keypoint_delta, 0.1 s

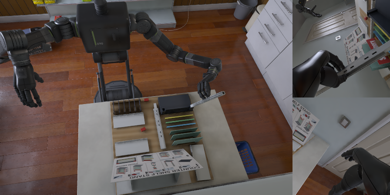R -421 703 400, 0 100 0, 15 0 -99, 96, tips 15 -12 123, 21 106 124, 4 106 125, -13 107 122, -28 104 102. L 391 938 526, 13 25 -96, 95 23 19, 16, tips 15 -36 124, 21 -65 125, 4 -68 126, -13 -60 121, -27 -63 109. Base. Camera 1981, 4 88 48, 100 -4 0

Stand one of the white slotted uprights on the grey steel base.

R500500500500500500500500500 L502502498487495497515502503t502480493i500510497m500506498r500501500l500500500 B500500500
